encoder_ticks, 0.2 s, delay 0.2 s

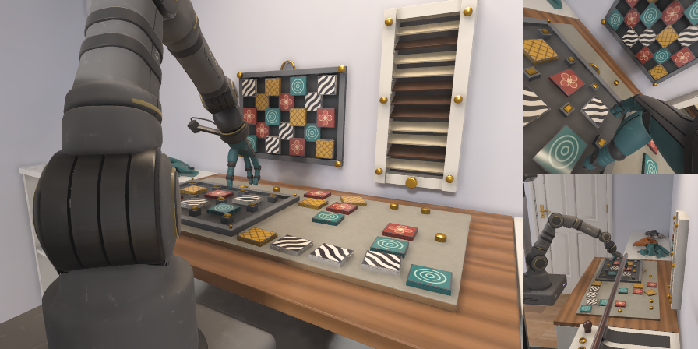R joints -44 24 -21 97 -10 33 33, 519 202 84, -11 0 -99, 99 0 -11, 78, tips 13 -5 104, 17 86 105, 4 86 106. Torso joints 477. Base. Camera -114 -268 270, 82 53 -21, 54 -84 -1
1551,2320,1814,3152,1939,2423,2428,78,13,-5,104,17,86,105,4,86,106,477,0,0,2048

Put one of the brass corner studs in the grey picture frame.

1740,2255,1848,3251,2019,2332,2210,41,13,17,105,17,66,105,4,66,105,477,0,0,2048
